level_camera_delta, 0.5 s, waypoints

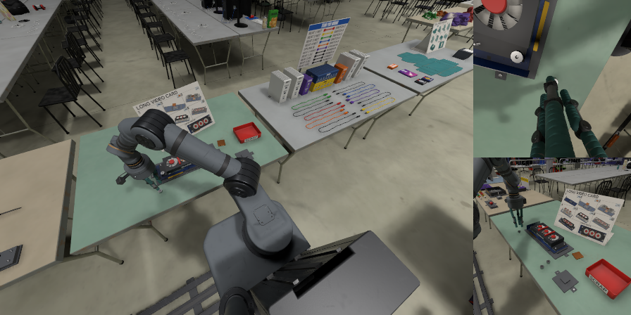R -410 730 366, 0 100 0, 100 0 -3, 29. Base. Camera 799, 0 81 59, 100 0 0

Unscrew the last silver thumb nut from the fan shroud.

R498470529500610499500
